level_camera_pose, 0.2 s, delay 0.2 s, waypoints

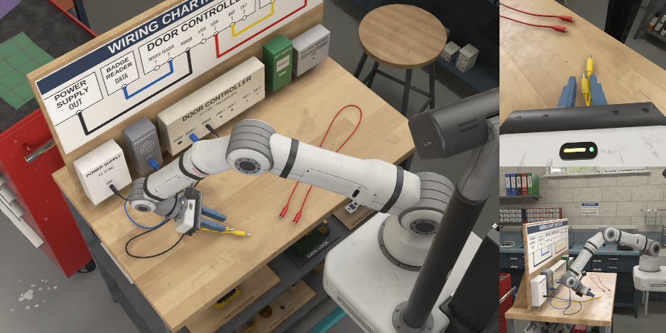R -114 1483 874, 80 60 -1, -2 0 -100, 21. Base. Camera 1517, -2 81 58, 100 3 0
R471871468580560499498500400021 B500500500

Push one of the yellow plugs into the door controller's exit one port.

R472872469580560499499500400020
